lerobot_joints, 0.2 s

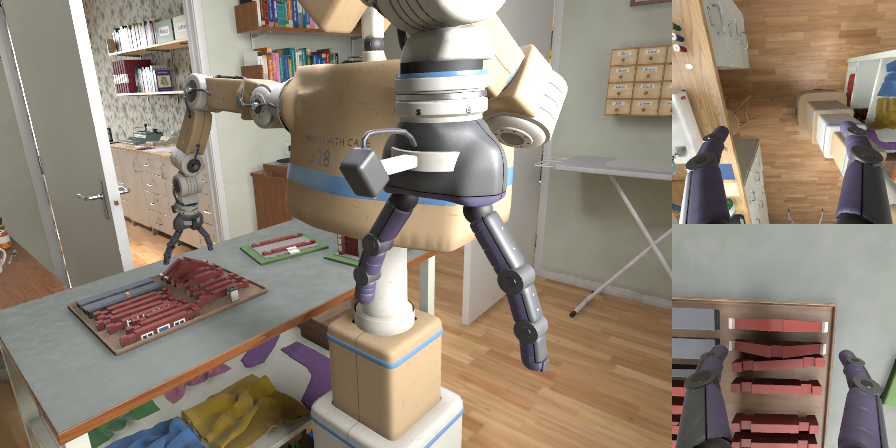R joints 5 102 -83 86 -12 1 -91, 64 -731 80, 0 -25 -97, -100 1 0, 126, tips 0 -74 146, 0 74 147. L joints 127 -13 110 84 84 37 -67, 408 391 399, 0 0 -100, 0 -100 0, 126, tips 0 75 146, 0 -74 147. Torso joints 629. Base. Camera 682 567 575, -66 -68 -30, -71 71 -5
{"right_j1.pos": 5.2, "right_j2.pos": 101.9, "right_j3.pos": -82.6, "right_j4.pos": 86.2, "right_j5.pos": -12.3, "right_j6.pos": 0.9, "right_j7.pos": -91.2, "right_grip.pos": 100, "right_thumb_x.pos": 0.0, "right_thumb_y.pos": -74.4, "right_thumb_z.pos": 146.1, "right_index_x.pos": 0.0, "right_index_y.pos": 73.7, "right_index_z.pos": 146.7, "left_j1.pos": 127.5, "left_j2.pos": -12.7, "left_j3.pos": 109.9, "left_j4.pos": 84.3, "left_j5.pos": 83.8, "left_j6.pos": 37.1, "left_j7.pos": -67.2, "left_grip.pos": 100, "left_thumb_x.pos": 0.0, "left_thumb_y.pos": 74.5, "left_thumb_z.pos": 146.0, "left_index_x.pos": 0.0, "left_index_y.pos": -74.1, "left_index_z.pos": 146.5, "t1.pos": 629.2, "forward.pos": 0.0, "left.pos": 0.0, "turn_left.pos": 0.0}

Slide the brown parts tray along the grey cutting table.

{"right_j1.pos": 7.4, "right_j2.pos": 97.2, "right_j3.pos": -72.6, "right_j4.pos": 80.5, "right_j5.pos": -23.7, "right_j6.pos": -6.3, "right_j7.pos": -94.2, "right_grip.pos": 100, "right_thumb_x.pos": 0.0, "right_thumb_y.pos": -74.4, "right_thumb_z.pos": 146.1, "right_index_x.pos": 0.0, "right_index_y.pos": 73.6, "right_index_z.pos": 146.8, "left_j1.pos": 127.5, "left_j2.pos": -12.7, "left_j3.pos": 109.9, "left_j4.pos": 84.4, "left_j5.pos": 83.9, "left_j6.pos": 37.1, "left_j7.pos": -67.2, "left_grip.pos": 100, "left_thumb_x.pos": 0.0, "left_thumb_y.pos": 74.5, "left_thumb_z.pos": 146.0, "left_index_x.pos": 0.0, "left_index_y.pos": -74.1, "left_index_z.pos": 146.5, "t1.pos": 629.2, "forward.pos": 0.2, "left.pos": 0.0, "turn_left.pos": 0.0}
